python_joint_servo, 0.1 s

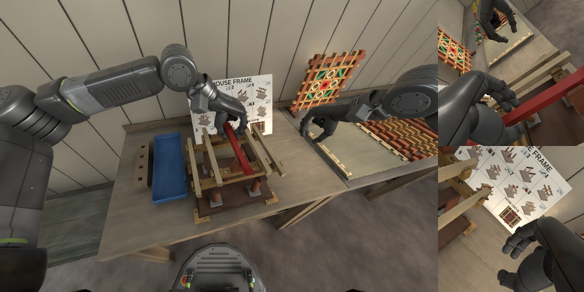R joints 104 78 -86 121 87 -66 20, 432 -290 1023, 0 0 -100, 90 43 0, 23, tips 15 28 125, 24 66 126, 6 66 126, -10 40 66, -21 39 59. L joints 100 29 -80 105 98 -61 3, 420 -37 1044, -2 -5 -100, -27 96 -4, 23, tips 15 -28 124, 24 -66 125, 7 -66 126, -10 -41 61, -22 -40 55. Torso joints 262. Base. Head 0 45. Camera 106 -2 1349, 66 0 -75, 0 -100 0
right.servo_j([1.820, 1.354, -1.501, 2.108, 1.517, -1.157, 0.356])
right.gripper.move(0.023)
right.move_thumb(0.015, 0.028, 0.125)
right.move_index(0.024, 0.066, 0.126)
right.move_middle(0.006, 0.066, 0.126)
right.move_ring(-0.010, 0.040, 0.066)
right.move_little(-0.021, 0.039, 0.059)
left.servo_j([1.743, 0.503, -1.401, 1.828, 1.711, -1.070, 0.059])
left.gripper.move(0.023)
left.move_thumb(0.015, -0.028, 0.124)
left.move_index(0.024, -0.066, 0.125)
left.move_middle(0.007, -0.066, 0.126)
left.move_ring(-0.010, -0.041, 0.061)
left.move_little(-0.022, -0.040, 0.055)
torso.move(0.262)
base.move(0.000, 0.000, 0.000)
head.move(0.000, 0.786)

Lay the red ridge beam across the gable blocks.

right.gripper.move(0.024)
left.servo_j([1.760, 0.499, -1.387, 1.820, 1.729, -1.088, 0.061])
left.gripper.move(0.024)
left.move_index(0.024, -0.067, 0.126)
left.move_middle(0.007, -0.066, 0.125)
left.move_ring(-0.010, -0.040, 0.064)
left.move_little(-0.021, -0.040, 0.057)
head.move(-0.001, 0.783)
